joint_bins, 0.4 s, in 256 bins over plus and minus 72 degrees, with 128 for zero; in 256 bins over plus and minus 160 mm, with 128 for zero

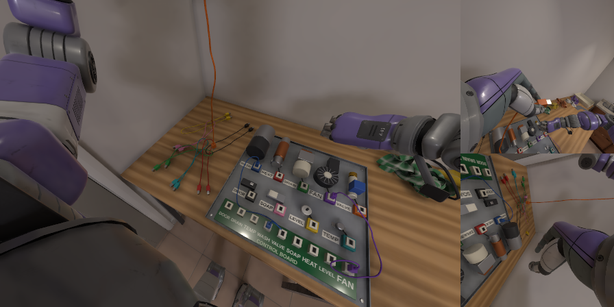R joints 118 57 -113 124 -115 22 149, 473 -73 1122, 74 11 -67, -16 99 -1, 13, tips 15 27 124, 15 67 125, 6 44 74, -10 40 66. L joints 93 54 -15 92 113 -89 52, 395 215 1485, -15 -86 -49, -96 25 -14, 3, tips 15 -34 125, 15 -60 126, 7 -44 66, -10 -42 59. Torso joints 518. Base. Head 28 52. Camera 95 35 1406, 54 29 -79, 47 -88 0

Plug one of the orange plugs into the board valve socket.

128 128 128 128 128 128 128 35 128 128 128 128 128 128 128 128 128 128 128 128 128 128 128 128 128 128 128 0 128 128 128 128 128 128 128 128 128 128 128 128 128 128 128 128 128 128
